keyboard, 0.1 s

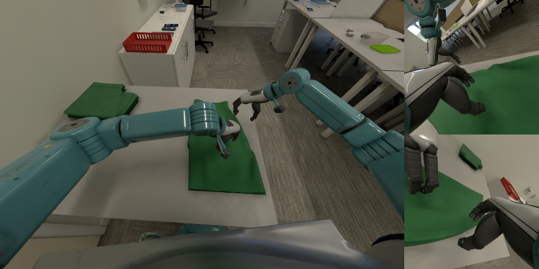R 187 434 419, 0 100 0, -84 0 55, 59, tips 15 10 124, 21 84 125, 4 84 125. L 93 435 272, 1 100 0, -75 1 -66, 58, tips 15 -10 124, 22 -84 126, 4 -84 125. Base. Head -6 54. Camera 522, 0 81 58, 100 0 0

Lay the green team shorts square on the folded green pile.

R> r1 s5 e3 z6 thumb 0 -2 0 index 0 3 0 middle 0 2 0 L> a7 w3 q3 z7 thumb 0 2 0 index -1 -2 0 middle 0 -2 0
